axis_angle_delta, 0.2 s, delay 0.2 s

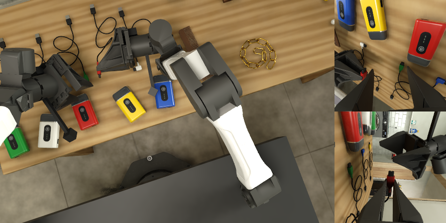R 490 -17 885, 13 99 2, 1 -2 100, 13. L 446 52 881, 25 -43 -87, -24 84 -49, 63. Camera 229 -124 1670, 12 -3 -99, -31 -95 -1

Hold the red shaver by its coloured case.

right position: 0.0 0.0 0.0; gripper: 0.3
left position: -3.0 1.3 -1.7; rotation: 0.85 0.35 -0.40 23.3; gripper: 7.3
